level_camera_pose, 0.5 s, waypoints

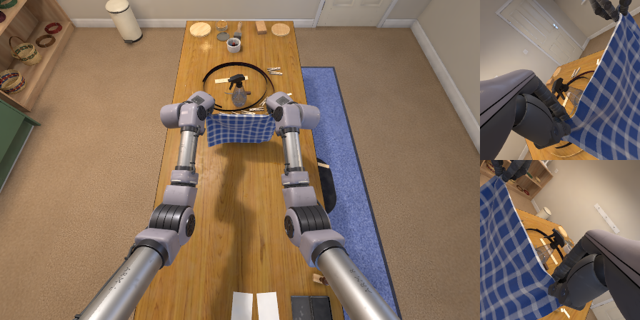R 128 658 508, 1 94 34, -57 -28 77, 0, tips 16 33 124, 20 48 125, 5 47 125, -11 47 121, -28 48 109. L -126 657 511, 0 94 34, -57 28 -77, 0, tips 14 -34 124, 20 -48 125, 5 -48 126, -11 -47 122, -28 -48 109. Base. Head 0 66. Camera 910, 0 91 41, 100 0 0
R532665377501594534443472577000t500500500i500500500m500500500r500500500l500500500 L469664378500594534443528423000t500500500i500500500m500500500r500500500l500500500 B500500500 E500500

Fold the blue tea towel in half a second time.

R532664377501594534443472577000t505537482i498479489m500488493 L468664378500594534443528423000t505463481i498521489m500512493r499499500l500499500
